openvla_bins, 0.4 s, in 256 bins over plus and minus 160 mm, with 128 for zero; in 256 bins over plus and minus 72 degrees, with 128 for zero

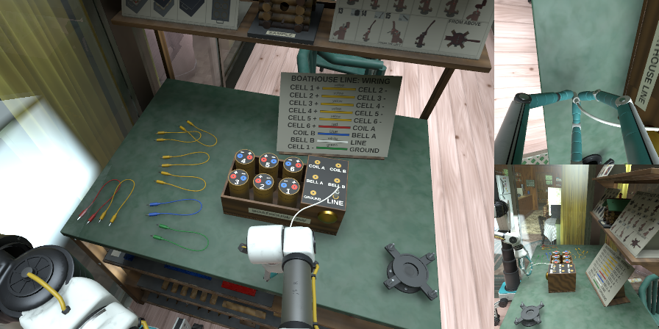R 109 288 948, 24 41 88, 66 -73 17, 8, tips 0 -13 199, 7 6 199, -8 4 199. Base. Camera 992, -3 -62 -78

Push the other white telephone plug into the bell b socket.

129 128 129 128 128 128 0 128 128 128 129 127 128 128 128 128 128 128 128
